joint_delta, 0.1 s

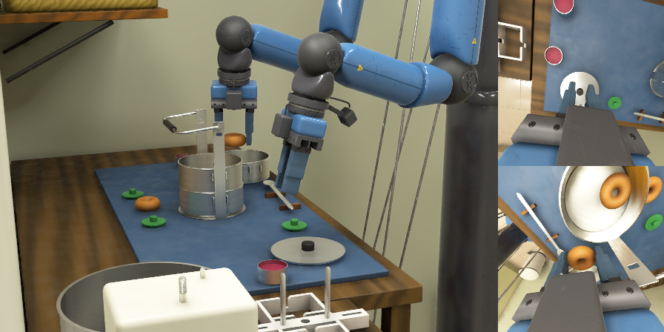R joints -27 9 99 -7 -112 -48, 440 -61 147, -2 -13 -99, 95 -30 2, 52. L joints 16 -3 112 4 -95 -15, 455 304 146, 26 0 -97, -1 -100 0, 22. Torso joints 843. Base. Camera 905 1519 523, -29 -92 -26, -95 30 -1

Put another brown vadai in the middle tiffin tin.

R495571409516504582499 L499500500500500501500 B500500500
